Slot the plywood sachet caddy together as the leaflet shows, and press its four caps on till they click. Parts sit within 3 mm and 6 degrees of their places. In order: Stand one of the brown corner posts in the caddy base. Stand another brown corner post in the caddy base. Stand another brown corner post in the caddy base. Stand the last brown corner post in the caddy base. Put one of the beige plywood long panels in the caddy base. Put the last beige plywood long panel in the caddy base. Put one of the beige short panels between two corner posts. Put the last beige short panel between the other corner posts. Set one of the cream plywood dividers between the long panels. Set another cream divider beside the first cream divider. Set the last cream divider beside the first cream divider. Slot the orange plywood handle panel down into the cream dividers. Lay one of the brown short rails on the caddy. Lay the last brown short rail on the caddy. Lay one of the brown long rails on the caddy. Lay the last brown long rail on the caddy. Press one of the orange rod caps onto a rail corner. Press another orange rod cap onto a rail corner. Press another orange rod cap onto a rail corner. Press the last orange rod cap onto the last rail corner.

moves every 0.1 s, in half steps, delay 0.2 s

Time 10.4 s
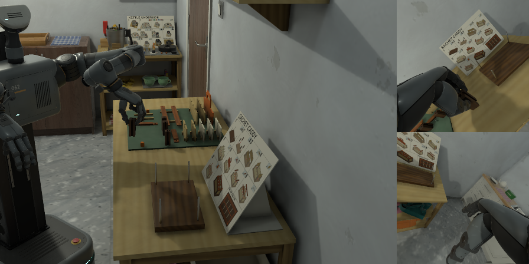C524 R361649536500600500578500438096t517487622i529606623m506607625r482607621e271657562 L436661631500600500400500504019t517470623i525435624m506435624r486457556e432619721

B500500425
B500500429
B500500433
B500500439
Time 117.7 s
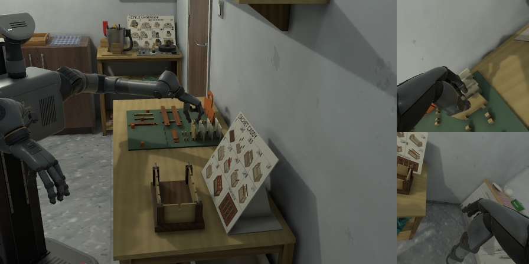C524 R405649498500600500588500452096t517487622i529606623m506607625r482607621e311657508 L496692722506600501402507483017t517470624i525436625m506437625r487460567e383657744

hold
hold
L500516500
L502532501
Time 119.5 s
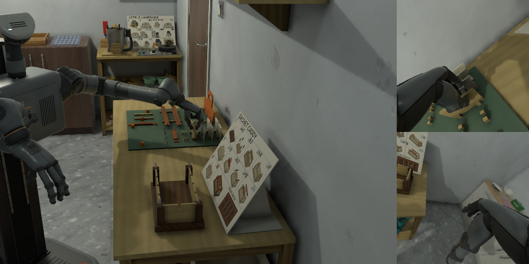C524 R405649498500600500588500452096t517487622i529606623m506607625r482607621e311657508 L497700722507600501402507483004t516463624i524442625m506443625r487460567e382659743

Lt501490497i500503499m500504498r500500499
Lt502485495i500505498m500507497r500500497
Lt502484494i499507497m500507496
L498492499r500500497
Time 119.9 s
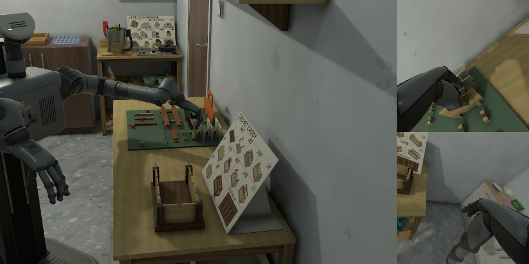C524 R405649498500600500588500452096t517487622i529606623m506607625r482607621e311657508 L497700722507600501402507483002t516462624i524443625m506443625r487460566e382659743

L498480499t502486495r500500497
L498462499m500507497r500500497
L499446497
L497434478500510500500r500500497
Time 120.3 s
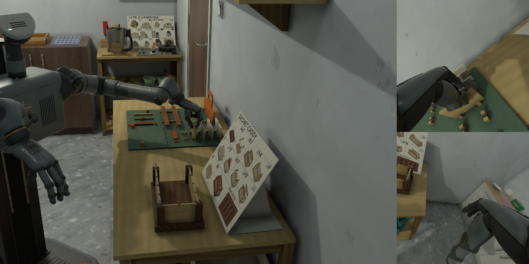C524 R405649498500600500588500452096t517487622i529606623m506607625r482607621e311657508 L496697722506600501402507483001t517461624i524443625m506444625r487460562e382658744

L490432448500530500500e506472508
L486440428500548500500
L483454423502556501500r500499498
L485466423502560501500
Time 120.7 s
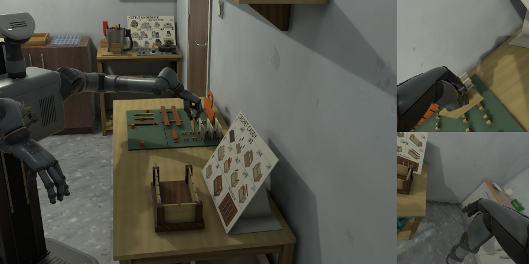C524 R405649498500600500588500452096t517487622i529606623m506607625r482607621e311657508 L495683715507600500400507498001t517461624i524443625m506444625r487460559e384654745

L487476426500560500500
L486478428500560500500r500499499
L485480430500560500500
L485482432500560500500
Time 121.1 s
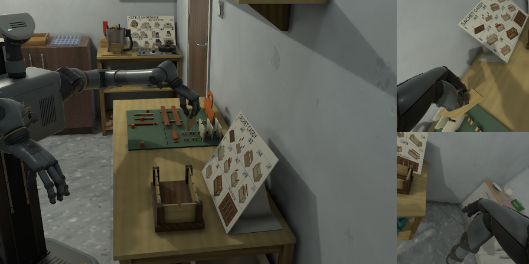C524 R405649498500600500588500452096t517487622i529606623m506607625r482607621e311657508 L492677699506600499409506541001t517461624i524443625m506444625r487459557e388651745

L487484430500558500500
L488486429500558500500
L485486425500560500500e549472485
L484484421500560500500
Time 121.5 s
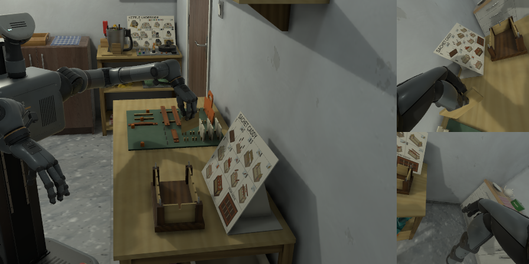C524 R405649498500600500588500452096t517487622i529606623m506607625r482607621e311657508 L489673683505600497435506576001t517461624i524443625m506444625r487458557e396648742

L482484414502558501500
L480482401500550500500
L479482386500538500500
L476484376500522500500
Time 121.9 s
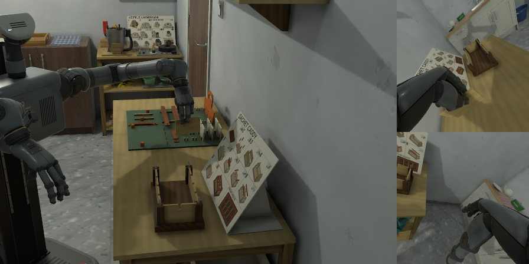C524 R405649498500600500588500452096t517487622i529606623m506607625r482607621e311657508 L485670665503600496474505596001t517461624i524443625m506444625r487458557e409640737

L473484371
L472486368
L472490368498500499500
L475496378
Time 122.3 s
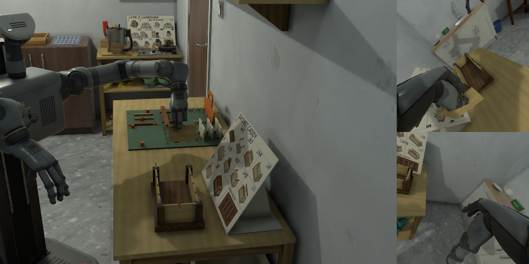C524 R405649498500600500588500452096t517487622i529606623m506607625r482607621e311657508 L479666639502600496488504599001t517461624i524443625m506444625r487458557e422637728

L480502396
L484510427
L492518461
L497522484
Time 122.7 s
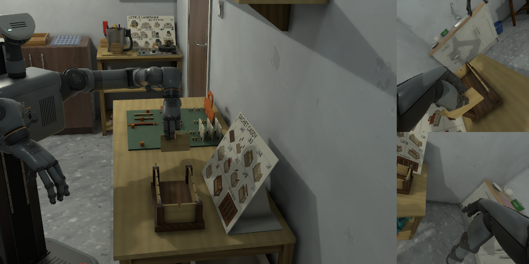C524 R405649498500600500588500452096t517487622i529606623m506607625r482607621e311657508 L475666615502600496488504599001t517461624i524443625m506444625r487458557e432643715

L499518496
L499512497
L498508499498500499500
L500504500
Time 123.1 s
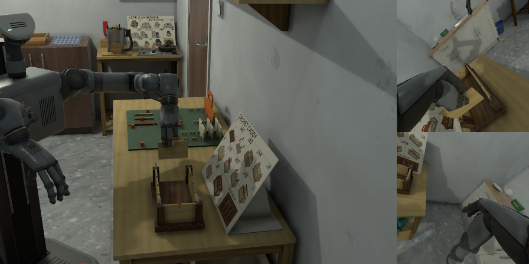C524 R405649498500600500588500452096t517487622i529606623m506607625r482607621e311657508 L474670612502600496488505599001t517461624i524443625m506444625r487458557e432645714

hold
L500500500
hold
hold
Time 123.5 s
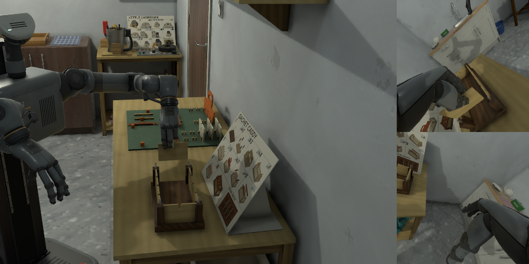C524 R405649498500600500588500452096t517487622i529606623m506607625r482607621e311657508 L474671612503600495488505599001t517461624i524443625m506444625r487458557e432646715

L500500500
hold
L499502502
L497502501502500501500
L497504501503498503500
L498506499
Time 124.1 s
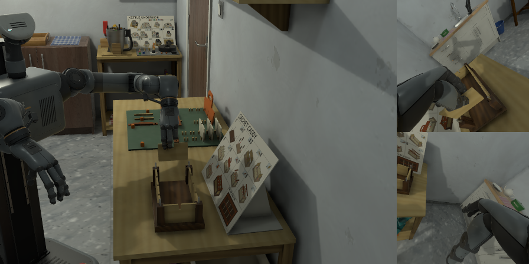C524 R405649498500600500588500452096t517487622i529606623m506607625r482607621e311657508 L474671612502600495488505599001t517461624i524443625m506444625r487458557e432646715

L498514499
L498524499
L500526500
L500520500t501487495r500499500
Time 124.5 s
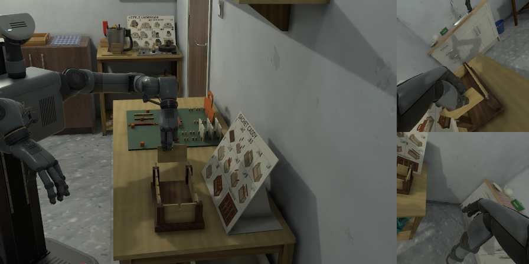C524 R405649498500600500588500452096t517487622i529606623m506607625r482607621e311657508 L473675612501600496487504599001t517461624i524443625m506444625r487458557e432647715

L500514500
hold
L500502500
hold
